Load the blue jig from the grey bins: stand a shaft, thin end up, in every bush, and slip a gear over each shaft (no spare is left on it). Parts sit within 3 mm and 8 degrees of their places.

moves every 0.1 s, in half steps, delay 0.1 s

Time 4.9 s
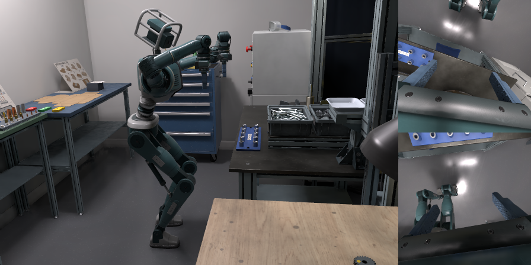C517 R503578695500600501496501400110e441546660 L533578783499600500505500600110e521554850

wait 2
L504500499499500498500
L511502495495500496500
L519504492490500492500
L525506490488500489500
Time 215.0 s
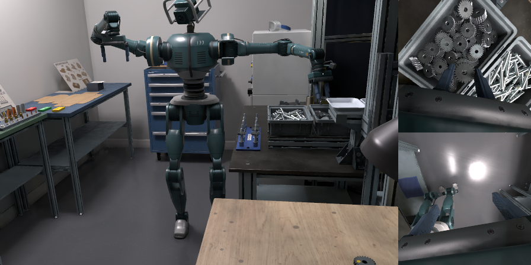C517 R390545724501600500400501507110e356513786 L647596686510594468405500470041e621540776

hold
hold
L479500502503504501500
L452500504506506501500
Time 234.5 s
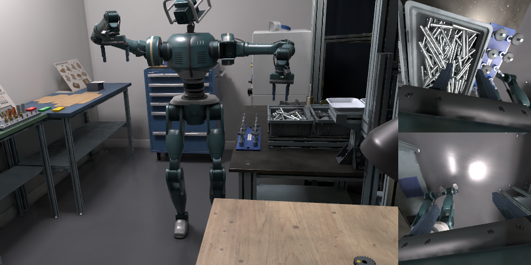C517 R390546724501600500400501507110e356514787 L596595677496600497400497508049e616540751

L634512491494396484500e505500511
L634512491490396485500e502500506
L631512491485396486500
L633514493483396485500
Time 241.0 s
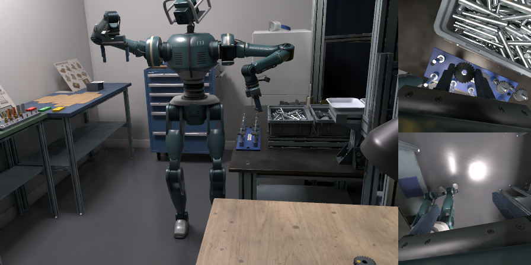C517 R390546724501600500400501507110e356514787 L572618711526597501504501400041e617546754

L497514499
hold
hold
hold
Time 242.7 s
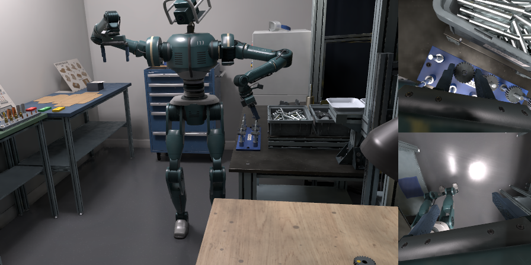C517 R390545724501600500400501507110e356514787 L571625711543590502504500400041e611553743

L500508500502500484500
L500508500500500490500
L500510500
L500510500
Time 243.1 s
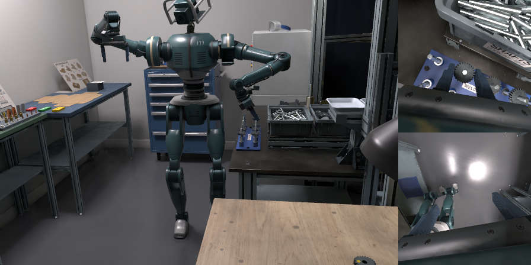C517 R390545724501600500400501507110e356514787 L571627711550587502504500400041e609555739

L500510500
L500510500
L500510500
L500508500
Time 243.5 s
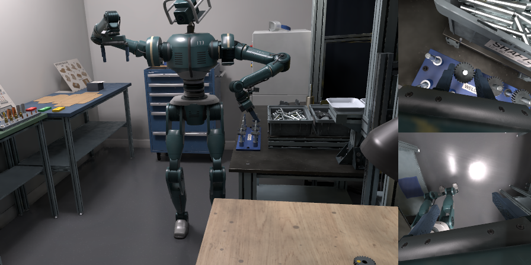C517 R390545724501600500400501507110e356514787 L571629711550587502504500400041e608556739

L500508500
L500508500
hold
L500500500
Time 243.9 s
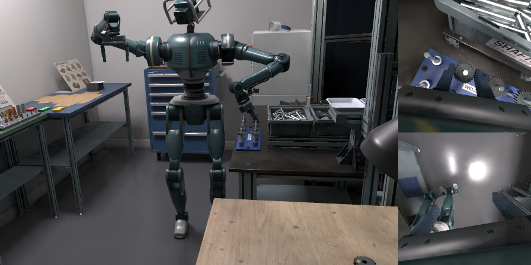C517 R390545724501600500400501507110e356514787 L571630711550586502504500400041e608557738

hold
hold
hold
hold
hold
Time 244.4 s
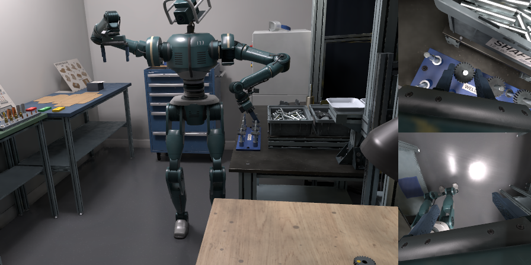C517 R390545724501600500400501507110e356514787 L571630711550587502504500400041e608557738

L500500500500500500515
L500500500500500500508
hold
hold
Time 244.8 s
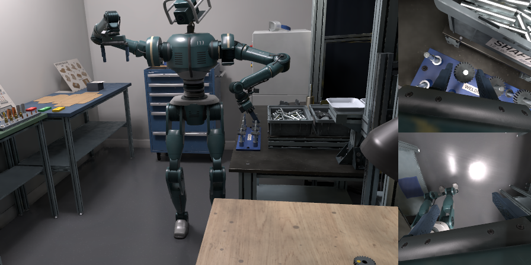C517 R390545724501600500400501507110e356514787 L571630711550587502504500400049e608557738

hold
L500488500
L500470500
L503438498
L509410496501498502500
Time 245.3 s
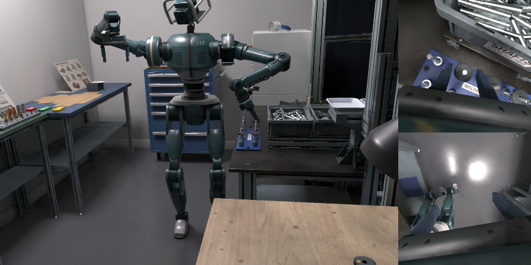C517 R390545724501600500400501507110e356514787 L571623711550587502504500400049e609554740

L525398488499496503500
L544402480498494504500
L570422467498492504500
L591444456499490503500
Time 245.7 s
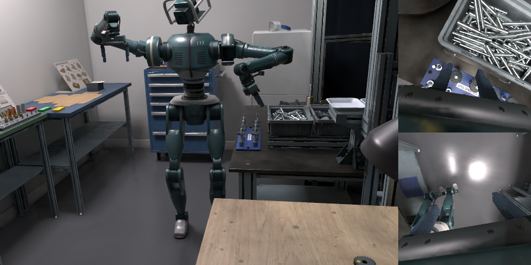C517 R390545724501600500400501507110e356514787 L580603707547588503508499400049e615546748

L605468448499490503500
L608482446498492504500
L613492446497492502500
L615496444497490502500
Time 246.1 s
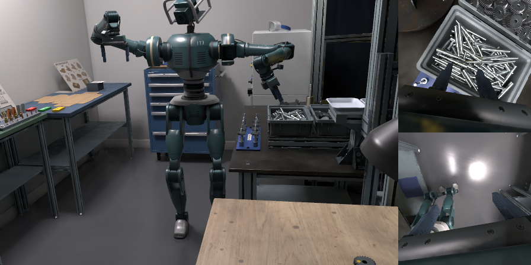C517 R390545724501600500400501507110e356514787 L600599697545589505514499401049e618543755

L615500444498490504500
L612504444498492504500
L612506444497492502500e493500471
L613506443498492501500e487496463
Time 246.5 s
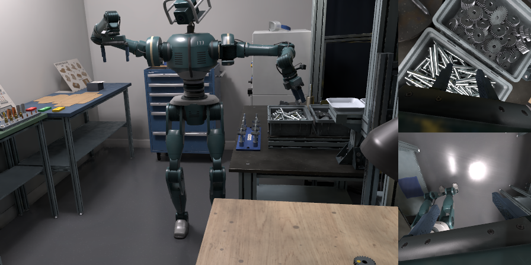C517 R390545724501600500400501507110e356514787 L624599685541591508521499402049e618543755

L610504445498492501500e480502453
L605506448498492501500
L585508457497494499500
L558504468497496499500
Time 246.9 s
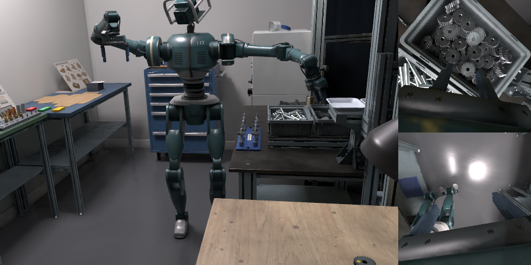C517 R390545724501600500400501507110e356514787 L649600673538592510528498404049e612544742

L529502483
L510502493
hold
hold
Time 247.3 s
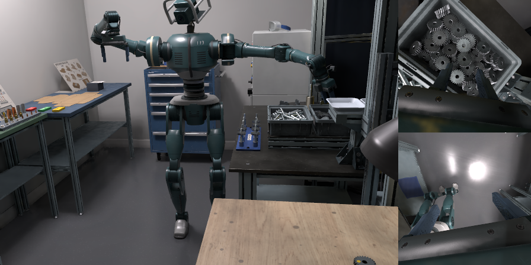C517 R390545724501600500400501507110e356514787 L652600671538592509529498404049e610544738

hold
L500500500
L504504502498498501500
L513512505497492507500
L524526508495484511500
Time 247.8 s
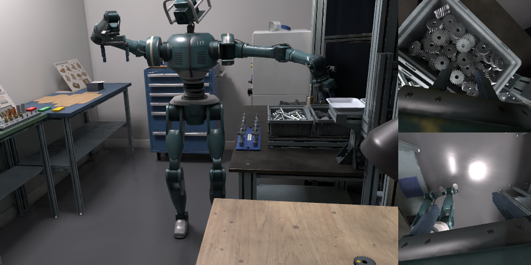C517 R390545724501600500400501507110e356514787 L653601672538592509530497405049e610544738

L530544509493478514500
L530554509492478517500
L521554505495486513500
L508544502496492505500
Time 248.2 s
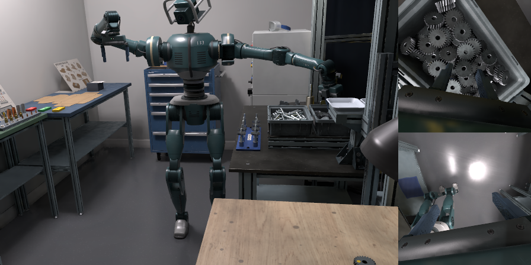C517 R390545724501600500400501507110e356514787 L659610674526596510544497410049e606548733

L503528501
L503514501
hold
hold
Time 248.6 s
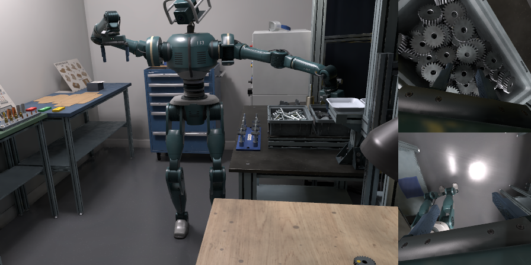C517 R390545724501600500400501507110e356514787 L660616674525596509546497411049e603551729

L500500500500500500460
L500500500500500500460
L500500500500500500460
L500500500500500500490
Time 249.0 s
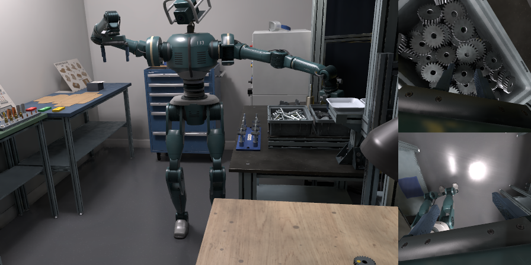C517 R390545724501600500400501507110e356514787 L660616674525596509546497411041e603551729

L500500500500500500490
L500492500500500500490
L498480501502500499500
L492456503504500495500
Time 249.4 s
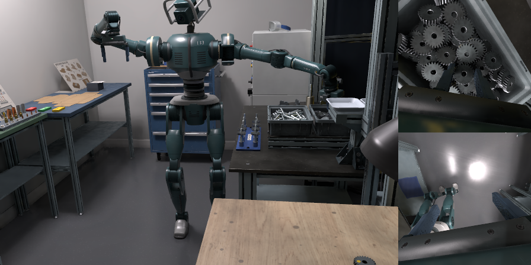C517 R390545724501600500400501507110e356514787 L660615674525596509546497411041e603551729

L481432508508500490500
L460422515514500481500
L440428519518500476500
L439448517515498480500
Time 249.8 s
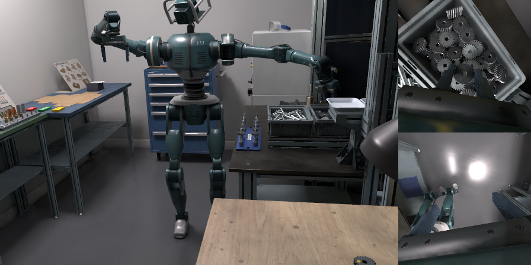C517 R390545724501600500400501507110e356514786 L654601676535592516545498411041e609545737

L451470514512498485500
L472488509
L489498505503500498500
L498500501
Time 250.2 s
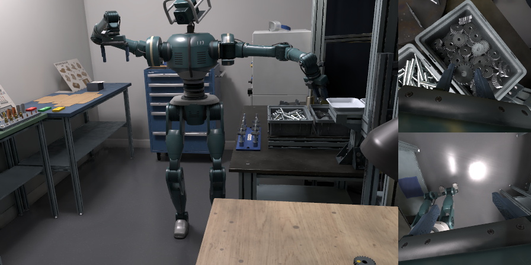C517 R390545724501600500400501507110e356514787 L645595678543587522546500411041e612543741

hold
hold
hold
L479500505499504503500
L452500508501510504500
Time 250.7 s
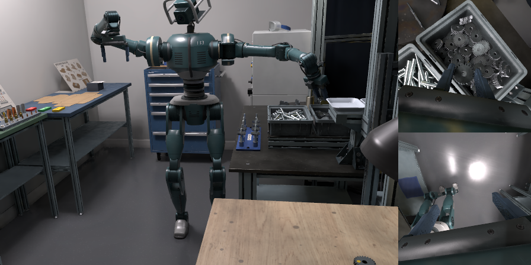C517 R390545724501600500400501507110e356514787 L645595678543587522546500411041e612543741

L419500516501520509500
L391500521502526513500
L374502525501530516500
L367504525501532516500
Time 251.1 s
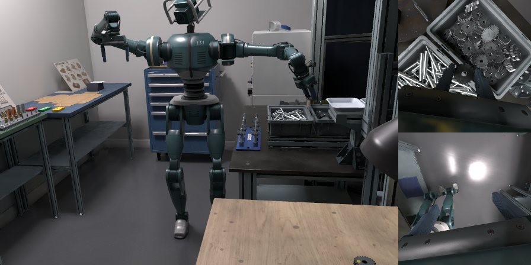C517 R390545724501600500400501507110e356514787 L629595681541590517533503406041e615543747

L364508527500532514500e506496513
L364510527500532514500e501496502
L365512526500532514500e497502492
L365518526499534513500e491506480
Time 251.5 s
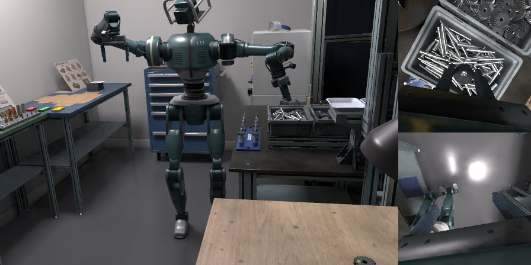C517 R390545724501600500400501507110e356514786 L601597687535594507510504401041e616542750

L367526525498534511500e486508468
L369536523498534511500
L378550522497530509500
L391564521498528508500
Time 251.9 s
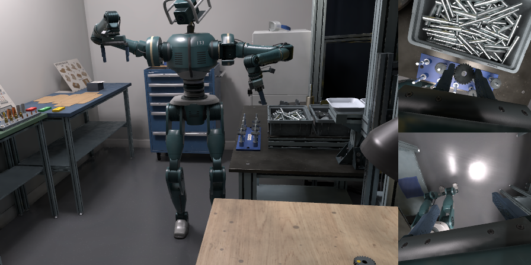C517 R390546724501600500400501507110e356514787 L569603693527596497482502402041e612546741

L416574515499520506500
L445574508498510504500
L472558505499504503500
L489534502
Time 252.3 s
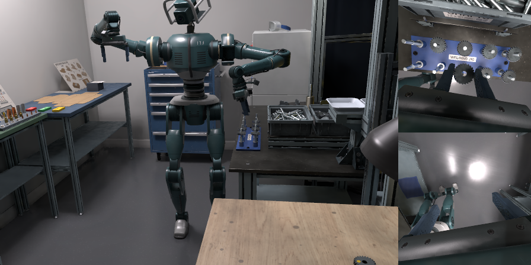C517 R390545724501600500400501507110e356514787 L554617696524597493470501404041e607551735

L498514501
hold
hold
hold
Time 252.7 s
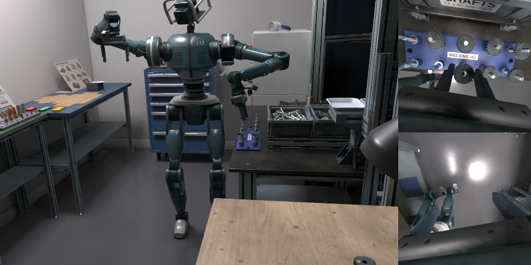C517 R390545724501600500400501507110e356514787 L553621696523597493470500405041e606553734

L500502500
L500504500501500504500
L498508501
L497508502
L497506502
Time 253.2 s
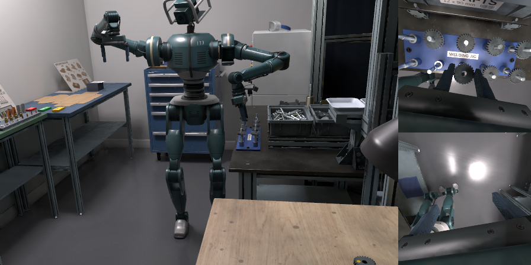C517 R390545724501600500400501507110e356514787 L553623696521598494470500405041e606554735

L494504502
L494504502499500498500
L496504501498500494500e491498487
L498504501497500488500
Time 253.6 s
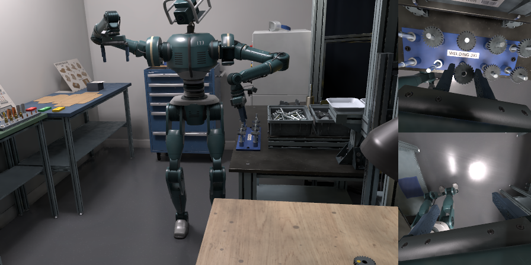C517 R390545724501600500400501507110e356514787 L552624697523597493470500405041e605554733

L500502500494500480500
L500504500493500476500
L502506499492500474500
L502508499493500478500
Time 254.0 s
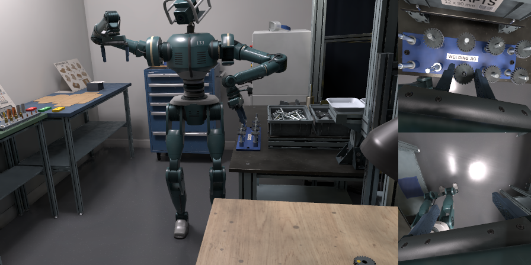C517 R390545724501600500400501507110e356514787 L552625696538592488470500405041e600556727

L501508502495500486500
L500508500498500494500
L500510500
L500510500
